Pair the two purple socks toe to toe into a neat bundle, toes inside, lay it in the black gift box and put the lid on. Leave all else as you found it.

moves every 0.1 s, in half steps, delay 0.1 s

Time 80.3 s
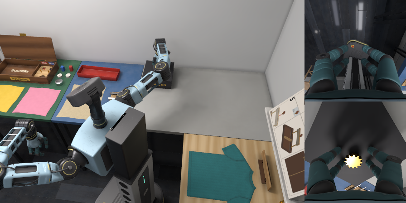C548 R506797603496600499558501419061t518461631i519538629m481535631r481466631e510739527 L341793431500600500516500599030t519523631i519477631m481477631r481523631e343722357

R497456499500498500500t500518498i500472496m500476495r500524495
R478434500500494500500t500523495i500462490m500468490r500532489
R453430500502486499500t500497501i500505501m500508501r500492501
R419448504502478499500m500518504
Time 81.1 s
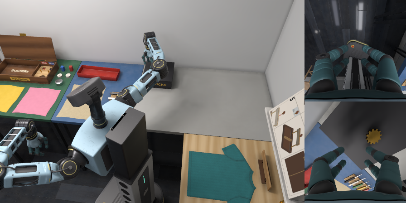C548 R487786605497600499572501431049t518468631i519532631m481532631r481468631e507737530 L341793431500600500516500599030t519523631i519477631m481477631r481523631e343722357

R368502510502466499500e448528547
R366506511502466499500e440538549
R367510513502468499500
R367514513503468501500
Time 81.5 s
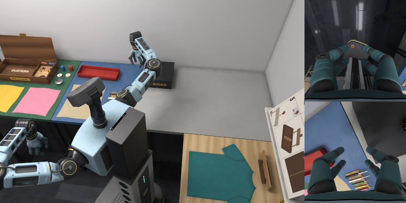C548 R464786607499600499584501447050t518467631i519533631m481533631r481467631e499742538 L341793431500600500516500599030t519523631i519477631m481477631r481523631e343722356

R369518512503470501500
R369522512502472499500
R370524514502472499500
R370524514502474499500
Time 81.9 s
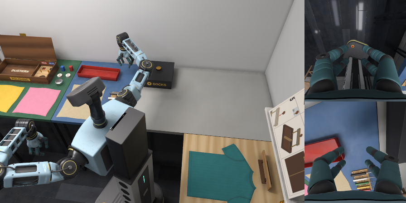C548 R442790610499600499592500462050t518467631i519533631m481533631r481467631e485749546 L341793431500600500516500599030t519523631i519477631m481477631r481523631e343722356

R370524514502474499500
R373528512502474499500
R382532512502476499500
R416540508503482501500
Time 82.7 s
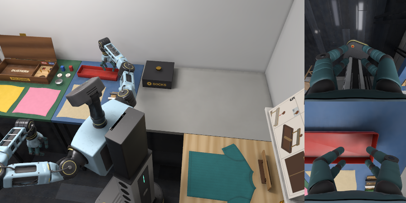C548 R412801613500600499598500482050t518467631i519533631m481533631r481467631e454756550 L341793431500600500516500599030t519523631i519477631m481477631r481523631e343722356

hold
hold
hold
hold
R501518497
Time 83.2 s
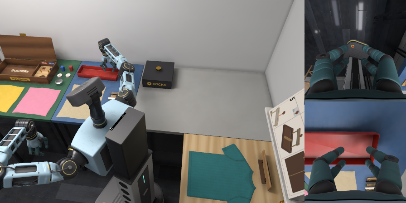C548 R412802613500600500598500482050t518467631i519533631m481533631r481467631e454757550 L341793431500600500516500599030t519523631i519477631m481477631r481523631e343722356

R501540497
R503558496
R507562496
R516548496
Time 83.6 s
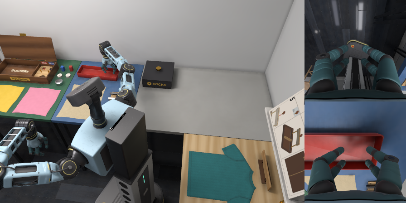C548 R412809613500600500598500482050t518467631i519533631m481533631r481467631e454759549 L341793431500600500516500599030t519523631i519477631m481477631r481523631e343722356

R527530495
R534512496501498502500
R536504495
R538500496
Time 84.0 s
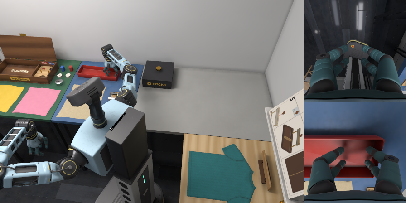C548 R416814613500600500598500483050t518467631i519533631m481532631r481467631e458761549 L341793431500600500516500599030t519523631i519477631m481477631r481523631e343722356

R538500496
R540498495
R540498495500498500500
R538498496m500502500
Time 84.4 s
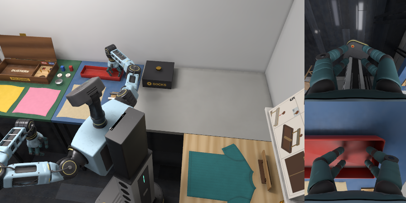C548 R422814613500600500599500483049t518467631i519533631m481532631r481467631e465761549 L341793431500600500516500599030t519523631i519477631m481477631r481523631e343722356

R536498495
hold
R513496495
Rm500503500
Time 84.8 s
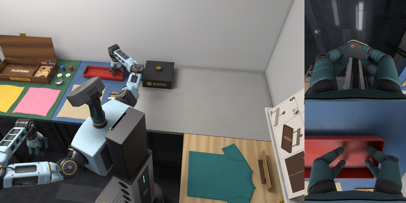C548 R427814612500600500599500484049t518467631i519533631m481532631r481467631e470760549 L341793431500600500516500599030t519523631i519477631m481477631r481523631e343722356

R503498496
hold
hold
R495486498
R488470499
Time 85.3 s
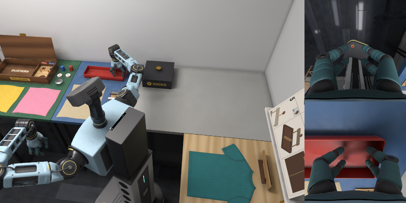C548 R428814612500600500599500484050t518467631i519533631m481534631r481467631e471760549 L341793431500600500516500599030t519523631i519477631m481477631r481523631e343722356

R487440500m500499500
R492414493
R496400471
R500400444
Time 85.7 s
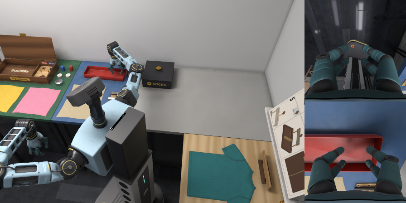C548 R426807612500600500599500484050t518467631i519533631m481534631r481467631e469758549 L341793432500600500516500599030t519523631i519477631m481477631r481523631e343722356

R502418409
R503438384
R503454368
R503462363
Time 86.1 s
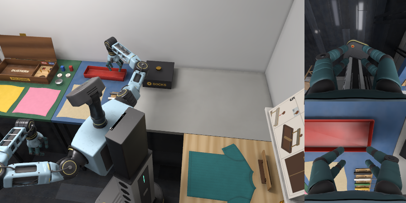C548 R426792601500600502599501484050t518467631i519533631m481534631r481467631e480753547 L341793431500600500516500599030t519523631i519477631m481477631r481523631e343722356

R503470379
R502478404
R501486441
R500492469
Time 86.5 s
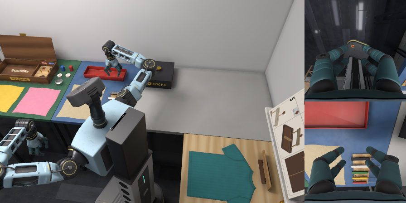C548 R426787581500600502599500484050t518467631i519533631m481534631r481467631e491745542 L341793431500600500516500599030t519523631i519477631m481477631r481523631e343722357

hold
R501498493
hold
hold
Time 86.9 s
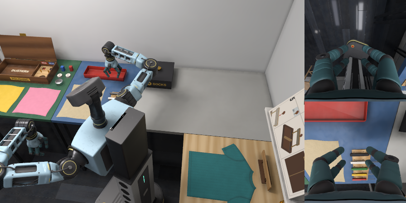C548 R426786577500600501599500484050t518467631i519533631m481534631r481467631e493744542 L341793431500600500516500599030t519523631i519477631m481477631r481523631e343722356

hold
hold
hold
hold
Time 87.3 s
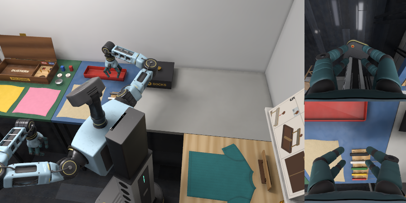C548 R426786577500600500599500484050t518467631i519533631m481534631r481467631e493744542 L341793431500600500516500599030t519523631i519477631m481477631r481523631e343722356

hold
hold
hold
hold
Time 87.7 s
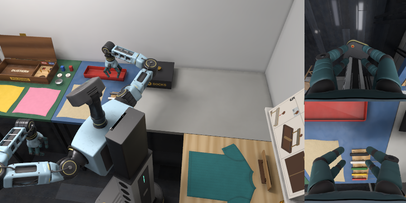C548 R426786577500600500599500484050t518467631i519533631m481534631r481467631e493744542 L341793431500600500516500599030t519523631i519477631m481477631r481523631e343722356

done
